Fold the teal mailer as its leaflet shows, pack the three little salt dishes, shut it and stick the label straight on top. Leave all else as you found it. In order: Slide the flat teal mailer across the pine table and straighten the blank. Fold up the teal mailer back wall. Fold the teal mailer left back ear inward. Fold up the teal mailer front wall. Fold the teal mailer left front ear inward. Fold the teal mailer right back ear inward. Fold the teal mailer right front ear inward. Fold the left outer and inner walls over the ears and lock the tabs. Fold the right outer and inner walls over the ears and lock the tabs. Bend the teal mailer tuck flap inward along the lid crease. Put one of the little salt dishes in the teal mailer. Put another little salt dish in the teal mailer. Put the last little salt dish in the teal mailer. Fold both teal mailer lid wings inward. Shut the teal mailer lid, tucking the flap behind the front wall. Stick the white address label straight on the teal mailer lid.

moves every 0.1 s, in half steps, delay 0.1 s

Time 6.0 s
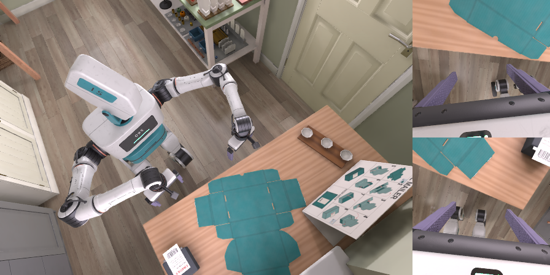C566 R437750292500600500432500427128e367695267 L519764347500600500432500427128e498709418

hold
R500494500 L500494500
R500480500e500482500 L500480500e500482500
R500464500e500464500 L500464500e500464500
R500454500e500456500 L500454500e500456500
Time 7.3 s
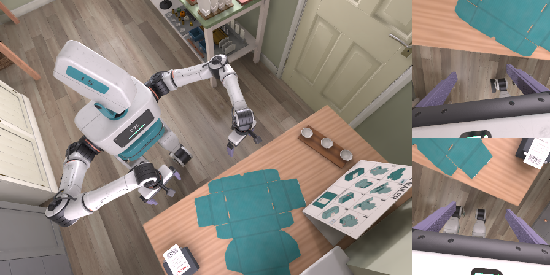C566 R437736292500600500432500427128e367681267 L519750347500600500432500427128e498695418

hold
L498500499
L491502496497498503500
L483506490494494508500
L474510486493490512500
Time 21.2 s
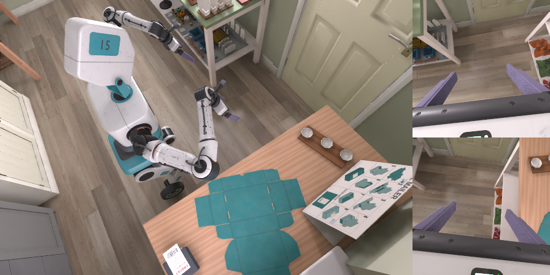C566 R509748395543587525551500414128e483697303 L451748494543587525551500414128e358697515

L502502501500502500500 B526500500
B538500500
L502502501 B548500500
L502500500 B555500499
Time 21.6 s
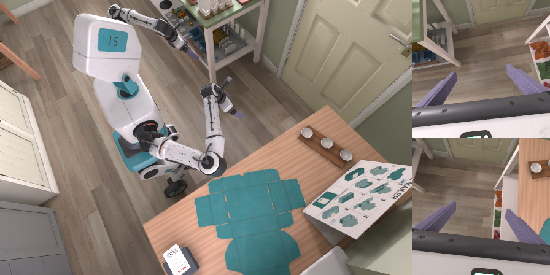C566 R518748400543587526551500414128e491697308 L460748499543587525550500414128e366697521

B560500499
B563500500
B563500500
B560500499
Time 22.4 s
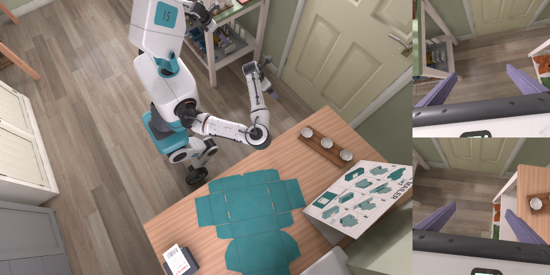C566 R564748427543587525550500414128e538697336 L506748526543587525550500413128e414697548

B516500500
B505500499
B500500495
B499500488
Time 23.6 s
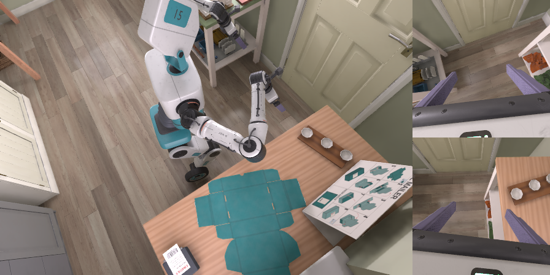C566 R568748400547587516531500405128e519697314 L533748510547587515530500405128e450697550

B500500434
B500500430
B500500427
R500500498 B500500424
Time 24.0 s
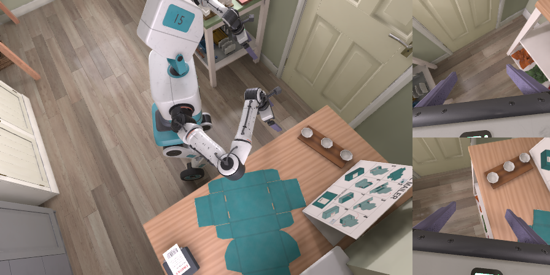C566 R562748373550587506511500401128e495697298 L550748487550587505510500401128e477697544

B500500421
B500500419
L500500498 B500500418
B500500418
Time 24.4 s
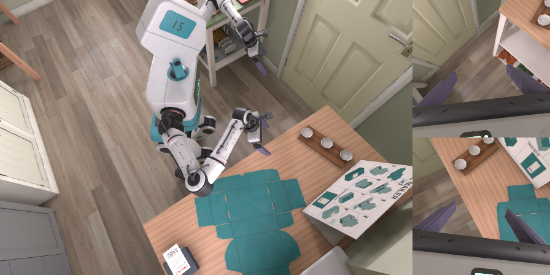C566 R547748343549587493486500401128e464697287 L564748457549587493486500401128e507697529

B500500417
B500500417
B500500419
B500500421
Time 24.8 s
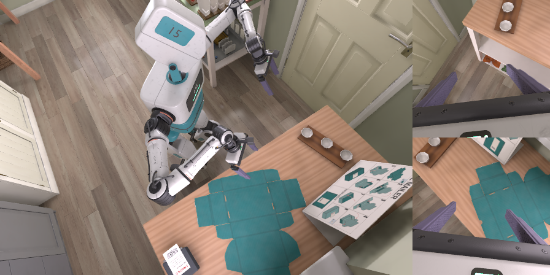C566 R527748319547587483464500407128e438697283 L569748426546587482464500407128e527697513

B500500423
B500500425
B500500429
B500500433
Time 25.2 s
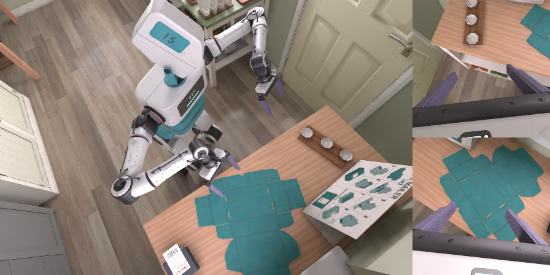C566 R498748298541587471441500419128e399697287 L567748390540587470441500420128e551697481

B500500437
B500500442
R502500500 B500500448
L502500501 B500500453
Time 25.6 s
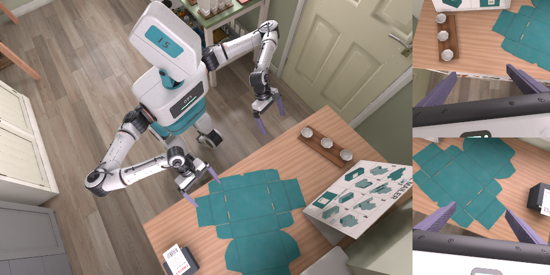C566 R475748288534587464427500432128e377697296 L559748366534587463427500432128e561697459

B500500459
R500500502 B500500465
B500500472
L500500502 B500500479
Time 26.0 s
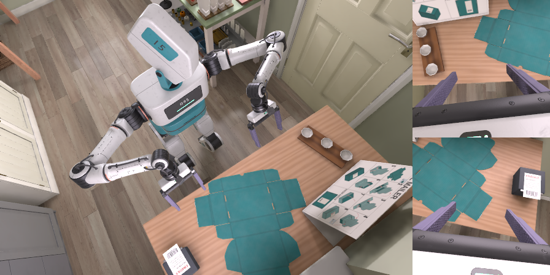C566 R459748284530587460419500441128e364697303 L552748351529587460419500442128e565697445

R502500500 B500500485
B500500492
R502500500
hold
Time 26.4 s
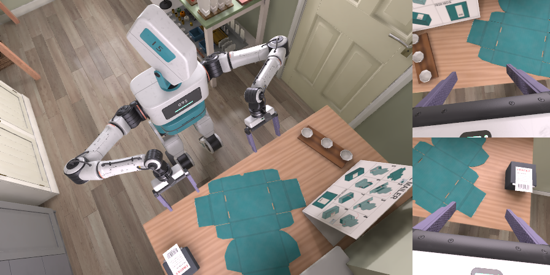C566 R454748283528587459417500444128e361697305 L550748347528587458417500445128e565697441

hold
hold
hold
B505500493
B511500485
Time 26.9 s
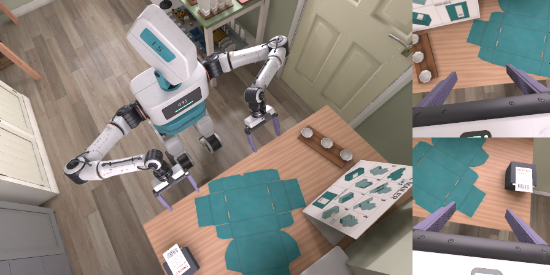C566 R454748283528587459417500444128e360697305 L550748347527587458417500445128e566697440

B512500484
hold
hold
hold
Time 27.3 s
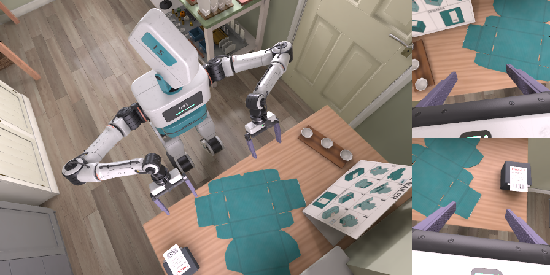C566 R452748279526587458415500447128e359697304 L549748339526587458415500448128e568697434

hold
hold
hold
R522524480500508500460 L518518465496504499460
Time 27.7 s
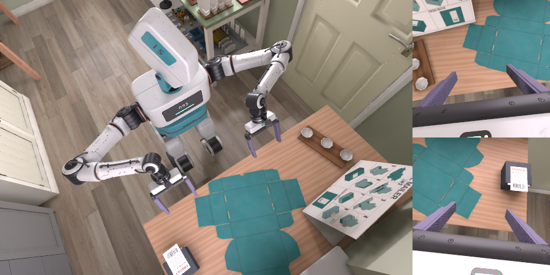C566 R452748279526587458415500447128e359697304 L549748340526587457415500448128e568697434

R544550460498514500460 L537536427493508498460
R551564450498516500460 L546546412493510496460
R550560452498518499460 L542542413491510496500e500518461
R548558453498518499460 L543540415489510497500e499518461
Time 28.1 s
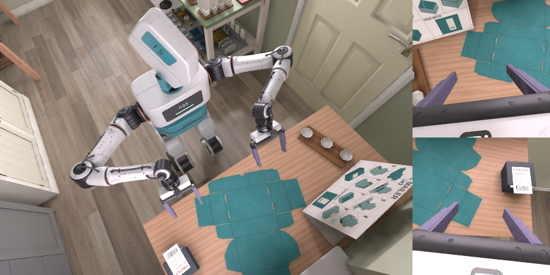C566 R460759271522586455410500456094e373699299 L557756325525584452412499453120e569701426

R550560452498516499460 L545540415488510495460e498524459
R550560452498516499460 L545544415490512494460e495524454
R550558452498516499460 L542542413491512496460
R550558452498516499460 L544540413489510497460
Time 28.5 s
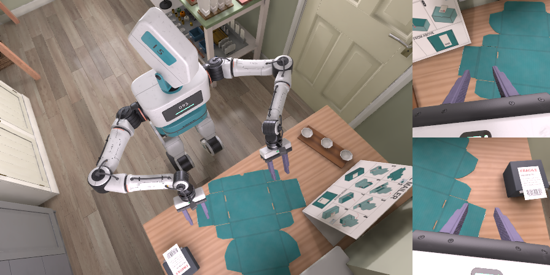C566 R471772261516586451405499468048e388704295 L566765306523580445408499460038e567706415

R548560455498516499460e571528497 L545542415489510497472
R537570466498512499460e560530499 L543542415490510494500
R522572480498508499460 L542540413490510494500
R508548490498504499477 L542540413489510497500
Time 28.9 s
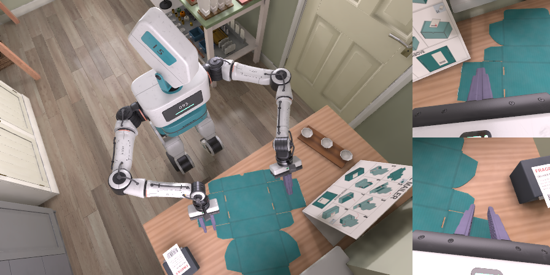C566 R481786253511585449402499478011e402711295 L576774288521576438405499467000e563714402

L543544417489510497500
R500500500 L533558436491508496500
R500502500 L522572455
R500510500 L513558476
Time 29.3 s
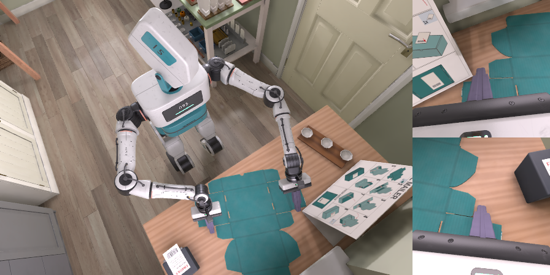C566 R481790252511585448402500479000e402713295 L584786272518572433403499474000e555726389

R500518500 L504534491498500499500e486516487
R500522502 L502522500
R500522500 L502520500
R500520500 L502520500
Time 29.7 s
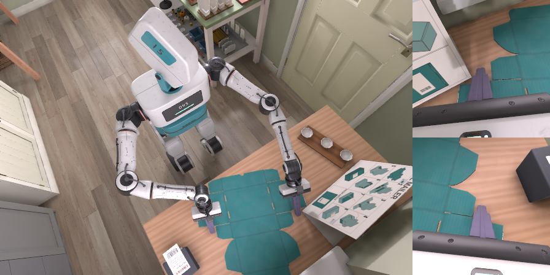C566 R481793252511584447402500479000e403714295 L585792270518570431403500474000e553729387

hold
hold
R493514512504494501500 L483512529506496500500
R485508524504490501500 L463508559509492502500
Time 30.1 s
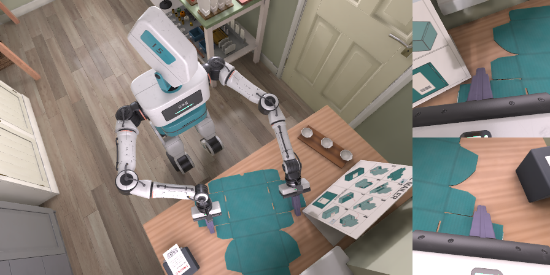C566 R481793252513584447403500478000e401714295 L584792272520570431404500473000e555728390

R479506532502490501500 L451506574511490503500
R479506532502488501500 L454506571511490503500e530470544
R482506525502488501500 L460506564509490504500e522472540
R480506528502490501500 L458506564510490506500
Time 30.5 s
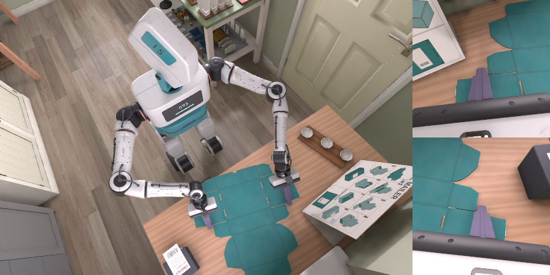C566 R478793257517584449405501469000e395713294 L575792286524574437406501466000e563720401

R479506530502490501500 L456506565510492506500
R482506527502488501500 L455506561510492506500
R482506525502488501500 L453506559510492506500
R483506523502488501500 L453506557510492506500e509488520
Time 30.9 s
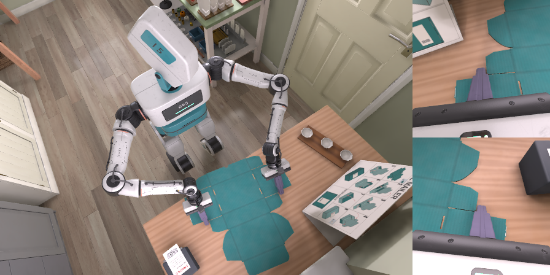C566 R473793262521584450408500462000e388712294 L567792300527578443409501458000e566719408

R483506523504488501500 L453506557510492506500
R485506522504488501500 L454506555508492506500
R485506524504488501500 L452506555508494508500
R485506524502488500500 L452506555508494508500e504490516
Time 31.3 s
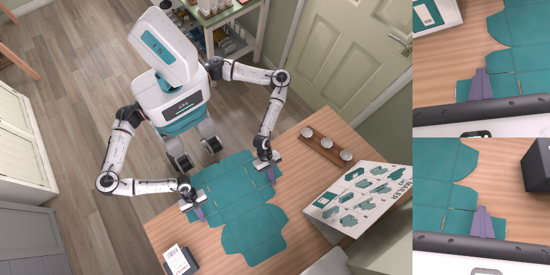C566 R470793265524584452411499455000e384712295 L560793310529581448412501452000e567717411

R485506524502488500500e472494505 L451506558510492508500
R487502524504488499500 L453502553510492508500
R491480515 L471480532
R497456503502496500500 L490456509
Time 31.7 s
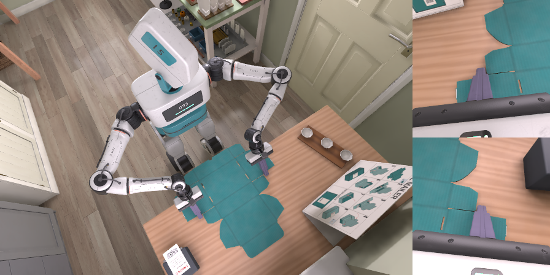C566 R466791269528585454415500448000e376711296 L552791322529584455415501447000e568715416

R501462498 L499462496
R502484500
L501496498500500502500
R502498500
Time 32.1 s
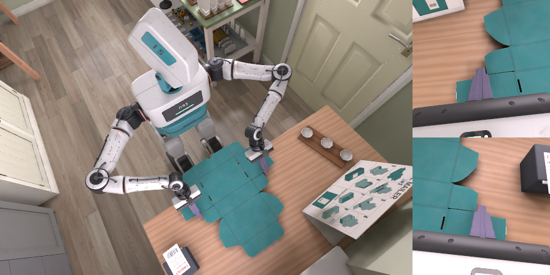C566 R466786269528585455415500447000e375709296 L552787322528585455415500447000e569713417

hold
hold
B493500500
B482500500
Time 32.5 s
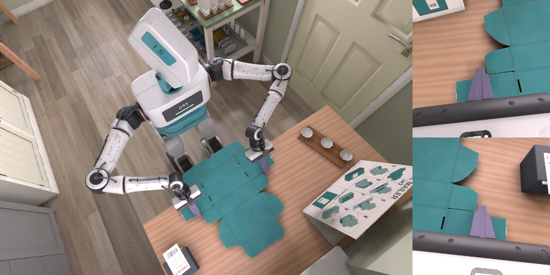C566 R466786269528585455415500447000e375709296 L552786322528585455415500447000e569713417

B473500500
B475500500
hold
hold
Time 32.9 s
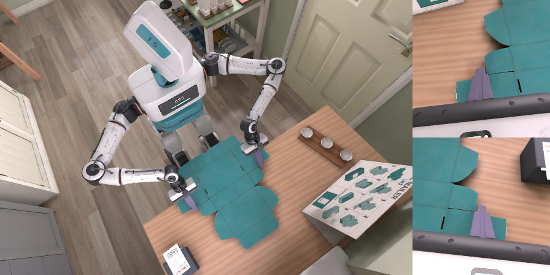C566 R461786278528584454415500447000e370709305 L546786331528585455415500447000e563713425

hold
hold
hold
hold
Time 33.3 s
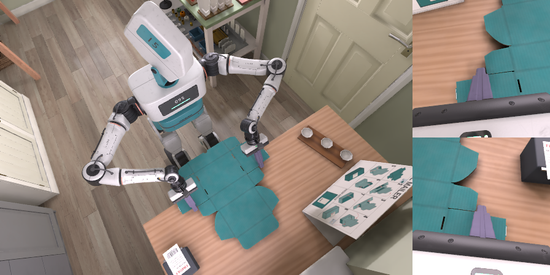C566 R461786277528585455415500447000e370709304 L547786330528585455415500447000e563713425

hold
hold
R508504490 L505504488
R514508480 L513508478
R516512475 L514512474
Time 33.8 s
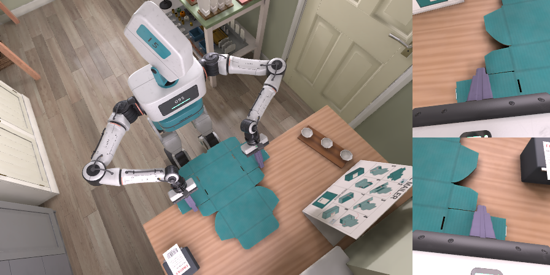C566 R462787275528585455415500447000e372709304 L548787328528585455415500447000e563714423

R515514476 L512514474
R514516480 L511516479
R512518483 L508518482
R508518490 L505518488
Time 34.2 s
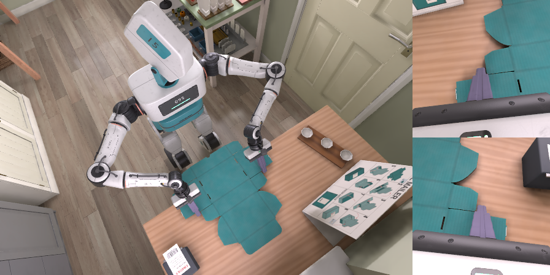C566 R465790270528585455415500447000e375711303 L551790323528585455415500447000e562716420

R503514497 L501514498
R496506493 L509506502
R488498486 L517498504
R488476484 L519476501
